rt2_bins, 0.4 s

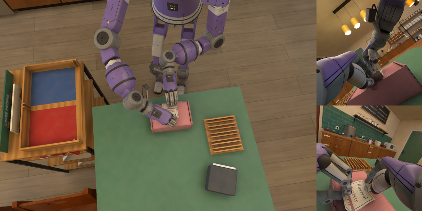R 564 100 927, -13 43 -89, 41 84 35, 2, tips 15 39 124, 21 56 126, 4 56 125, -13 56 122. L 495 73 928, 69 23 -69, -66 -22 -72, 1, tips 15 -39 124, 21 -56 125, 4 -54 125, -13 -55 122. Base. Camera 888 125 2005, -33 -9 -94, -20 98 -2

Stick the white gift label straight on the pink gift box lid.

0 132 108 144 127 128 126 217 128 128 128 128 128 128 128 128 128 128 128 128 127 128 127 126 131 128 255 129 126 127 128 129 128 128 129 128 129 129 128 128 128 128
